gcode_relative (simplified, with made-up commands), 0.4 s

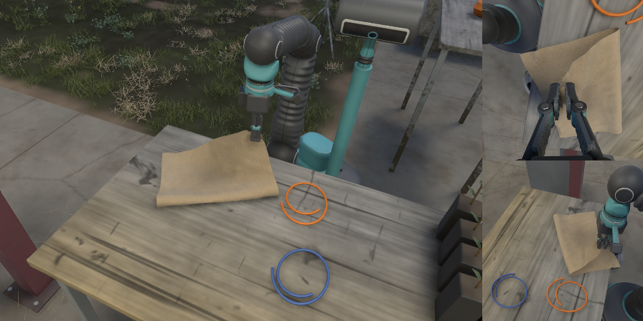R 328 132 114, 1 1 -100, 72 69 2, 7. Camera 823 641 662, -49 -56 -67, -77 64 3

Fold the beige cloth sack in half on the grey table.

G91 G1 X-14.3 Y-8.2 Z-16.1 A5.4 B-5.6 C0.9 S6.7
